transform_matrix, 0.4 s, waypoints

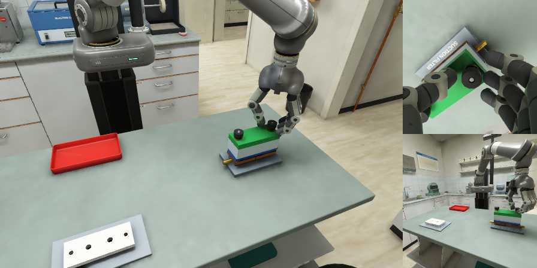R 625 411 134, 0 0 -100, 67 74 0, 35, tips 0 -30 176, 30 28 178, 0 29 178, -30 28 178. Base. Camera 1121 -7 545, -74 30 -60, 36 93 2
matrix: -0.738 0.675 0.002 0.625 0.675 0.738 0.000 0.411 -0.001 0.001 -1.000 0.134; gripper: 0.035; thumb: 0.000 -0.030 0.176; index: 0.030 0.028 0.178; middle: 0.000 0.029 0.178; ring: -0.030 0.028 0.178
base: 0.000 0.000 0.000

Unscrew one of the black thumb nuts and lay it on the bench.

matrix: 0.011 1.000 0.000 0.624 1.000 -0.011 -0.002 0.412 -0.002 0.000 -1.000 0.134; middle: 0.000 0.028 0.178
